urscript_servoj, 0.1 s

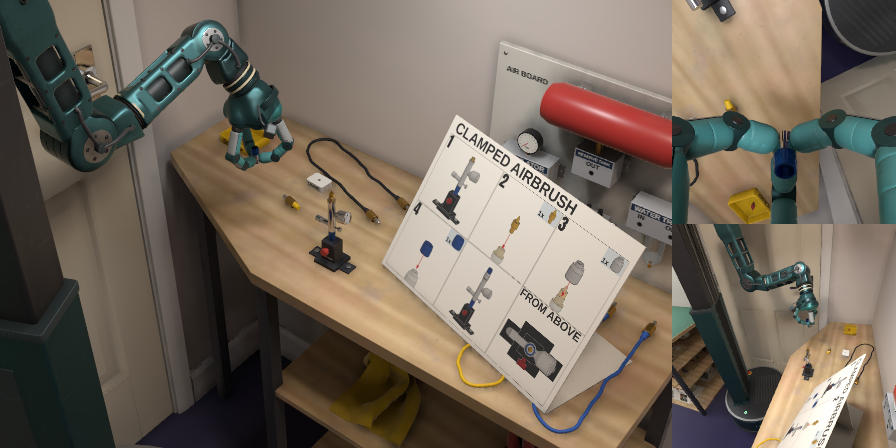R joints 27 7 101 -32 -84 -127, 386 -222 173, 0 0 -100, -12 99 0, 11, tips 0 -13 135, 12 7 136, -12 7 136. Torso joints 838. Camera -934 -701 1171, 75 19 -63, 24 -97 -1
servoj([0.4729, 0.1175, 1.7617, -0.5667, -1.4626, -2.2233])
rq_move(236)
set_thumb([0.000, -0.013, 0.135])
set_index([0.012, 0.007, 0.136])
set_middle([-0.012, 0.007, 0.136])
set_torso([0.838])

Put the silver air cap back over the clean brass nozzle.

servoj([0.5702, 0.2215, 1.6505, -0.6411, -1.5747, -2.0492])
rq_move(255)
set_thumb([0.000, -0.006, 0.130])
set_index([0.001, 0.001, 0.127])
set_middle([0.000, 0.000, 0.127])
